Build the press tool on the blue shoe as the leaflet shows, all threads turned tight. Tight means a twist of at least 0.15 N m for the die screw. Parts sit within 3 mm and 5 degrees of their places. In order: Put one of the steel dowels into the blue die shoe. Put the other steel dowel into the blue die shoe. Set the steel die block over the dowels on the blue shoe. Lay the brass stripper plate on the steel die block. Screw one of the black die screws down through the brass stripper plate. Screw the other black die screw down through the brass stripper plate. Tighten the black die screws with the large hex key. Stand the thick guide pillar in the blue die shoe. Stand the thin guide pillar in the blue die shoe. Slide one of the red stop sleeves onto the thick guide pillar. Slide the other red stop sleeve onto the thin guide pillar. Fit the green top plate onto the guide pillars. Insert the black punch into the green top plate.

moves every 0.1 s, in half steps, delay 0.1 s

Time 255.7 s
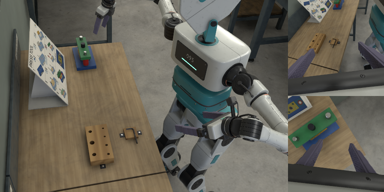C542 R455764675472595516549500587077e541719693 L556728467448557563580508559128e649732445

R529490520506514508500
R513494509
hold
hold
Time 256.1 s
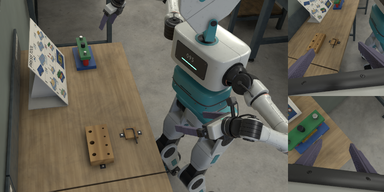C542 R462761680466591524559501581080e551719693 L556728467448557563580508559128e650732445

hold
hold
hold
hold
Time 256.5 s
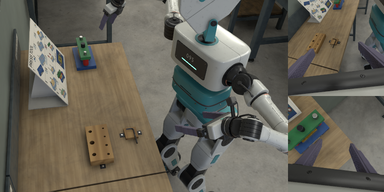C542 R462761680467591524559500581080e551719693 L556728467448557563580508559128e650732445

hold
hold
hold
hold
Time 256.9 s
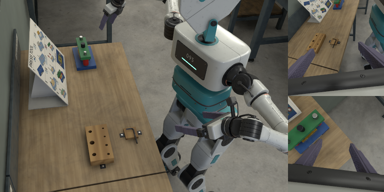C542 R462761680467591524559500581080e551719693 L556728467448557563580508559128e650732445

hold
hold
hold
hold
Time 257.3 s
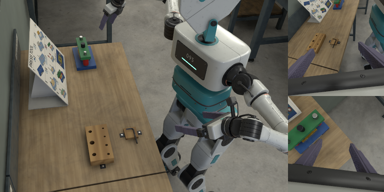C542 R462761680467591524559500581080e551719693 L556728467448557563580508559128e650732445

done
